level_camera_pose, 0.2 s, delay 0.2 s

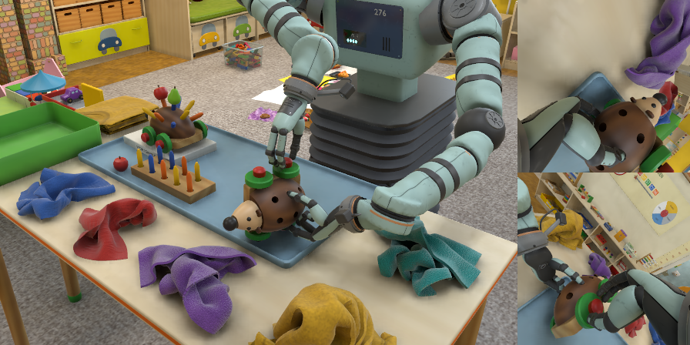R 47 442 875, -2 100 0, -63 -1 -77, 28, tips 13 19 105, 20 59 105, 5 59 106. L 52 522 820, -80 -20 56, 16 -98 -11, 34, tips 13 -7 104, 13 -69 105, 6 -38 53. Base. Camera 609, 0 47 88, 100 1 0
R512611469498600500437499423028t500500500i500500500m500500500 L513631455420480556516402489034t500500500i500500500m500500500 B500500500

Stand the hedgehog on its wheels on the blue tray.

R512609468498600501437499422032t500498500i500502500m500502500 L513631455420480556517402489019t498473495i502522497
